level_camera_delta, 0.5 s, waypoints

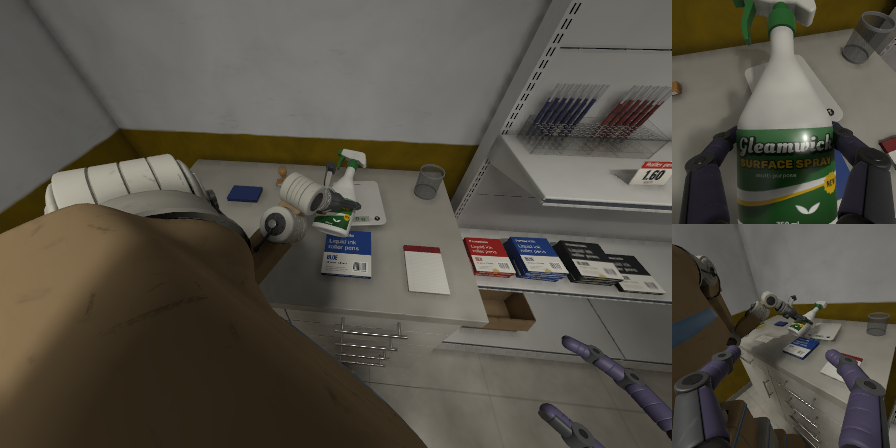R 263 316 42, -64 11 76, 76 25 61, 100, tips 0 -59 146, 0 57 147. L 7 470 490, 30 71 64, 93 -7 -36, 94, tips 0 57 147, 0 -54 147. Camera 585, 0 75 66, 100 0 0

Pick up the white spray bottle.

R484526541499498490501t500500500i500500500 L563477471524516475485t500461496i500557485
